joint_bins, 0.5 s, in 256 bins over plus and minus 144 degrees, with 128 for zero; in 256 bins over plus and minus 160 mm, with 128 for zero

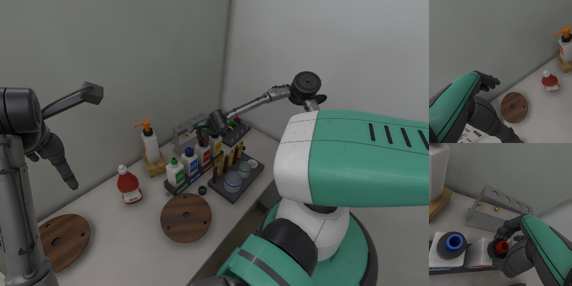R joints 133 36 -121 111 73 -75 100, 541 -130 181, 0 0 -100, 91 -42 0, 30, tips 10 24 124, 25 68 125, 7 70 125, -10 43 56, -22 42 51. L joints 108 59 -41 91 75 -114 23, 482 352 471, 0 -1 -100, -100 0 0, 96, tips 15 12 123, 21 -106 124, 4 -106 125, -13 -107 122, -28 -104 102. Torso joints 209. Base. Camera 97 348 800, 45 -57 -69, -74 -67 7

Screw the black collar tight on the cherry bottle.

128 127 128 127 129 126 131 39 130 128 126 128 127 128 128 128 128 128 128 128 128 128 128 128 128 128 128 128 128 128 255 128 128 128 128 128 128 128 128 128 128 128 128 128 128 128 128 128 128 128
